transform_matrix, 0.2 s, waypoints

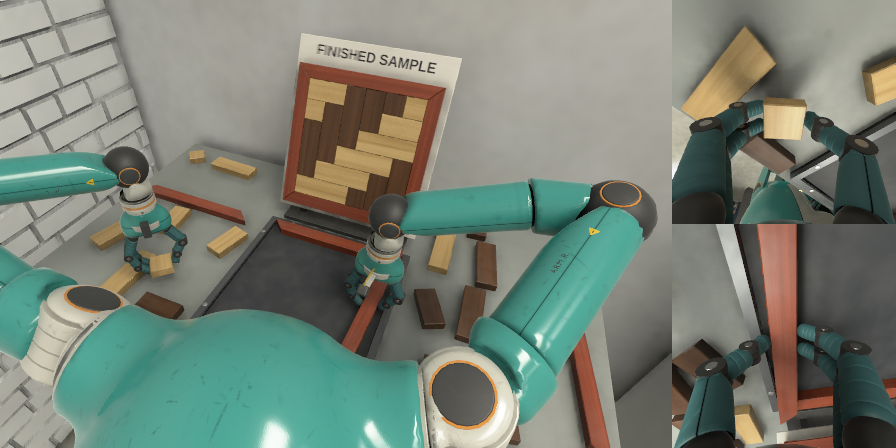R 367 -114 38, 5 5 -100, 24 97 6, 29, tips 0 -24 145, 12 22 147, -12 23 147. L 361 342 48, -2 0 -100, 55 -83 -1, 39, tips 0 29 145, 12 -28 146, -12 -28 146. Base. Camera -137 -122 680, 74 13 -66, 20 -98 3
right matrix: -0.970 0.238 0.054 0.367 0.241 0.969 0.048 -0.114 -0.041 0.060 -0.997 0.038; gripper: 0.029; thumb: 0.000 -0.024 0.145; index: 0.012 0.022 0.147; middle: -0.012 0.023 0.147
left matrix: 0.833 0.553 -0.018 0.361 0.553 -0.833 -0.004 0.342 -0.017 -0.007 -1.000 0.048; gripper: 0.039; thumb: 0.000 0.029 0.145; index: 0.012 -0.028 0.146; middle: -0.012 -0.028 0.146
base: 0.000 0.000 0.000

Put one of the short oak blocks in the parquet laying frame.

right matrix: -0.970 0.239 0.054 0.367 0.241 0.969 0.049 -0.114 -0.041 0.060 -0.997 0.038; gripper: 0.011; thumb: 0.000 -0.014 0.143; index: 0.012 0.015 0.145; middle: -0.012 0.015 0.145
left gripper: 0.024; thumb: 0.000 0.015 0.141; index: 0.012 -0.017 0.144; middle: -0.012 -0.017 0.144
